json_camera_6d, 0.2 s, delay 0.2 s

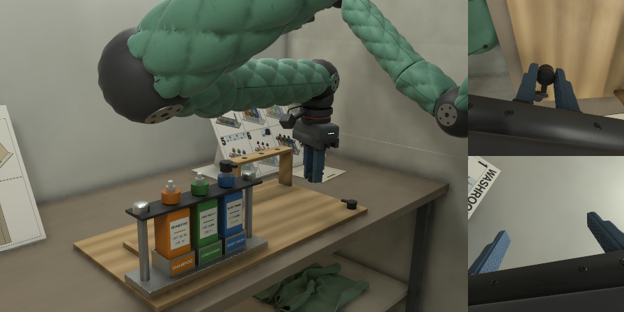R 101 -407 1334, -96 27 -2, -19 -73 -66, 110. L 175 41 1051, 0 96 28, -41 -26 87, 24. Base. Camera 444, 0 -96 -28
{"right": {"position": [0.101, -0.407, 1.334], "rotation": [0.191, 0.629, -0.754, -0.187, -0.731, -0.657], "gripper": 0.110}, "left": {"position": [0.175, 0.041, 1.051], "rotation": [-0.910, 0.118, -0.397, -0.414, -0.258, 0.873], "gripper": 0.024}, "base": [0.000, 0.000, 0.000]}

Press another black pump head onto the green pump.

{"right": {"position": [0.101, -0.407, 1.334], "rotation": [0.191, 0.629, -0.753, -0.188, -0.730, -0.657], "gripper": 0.110}, "left": {"position": [0.112, 0.000, 0.980], "rotation": [-1.000, 0.006, -0.019, -0.020, -0.279, 0.960], "gripper": 0.000}, "base": [0.000, 0.000, 0.000]}
